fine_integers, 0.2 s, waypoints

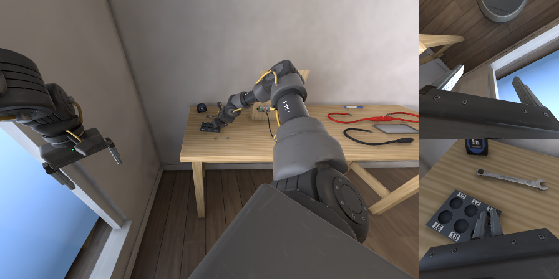R 622 -668 23, 62 -37 -69, -30 -93 23, 7. L 527 -19 192, 0 0 -100, 0 100 0, 110. Camera 110 -62 519, 54 -56 -62, -72 -70 0
62238,-66778,2304,26059,-2782,10234,697,52706,-1936,19199,8,-31403,-15,11000

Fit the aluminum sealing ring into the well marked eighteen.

62114,-66662,3363,26051,-2780,10242,1197,52703,-1937,19198,8,-31404,-11,11000
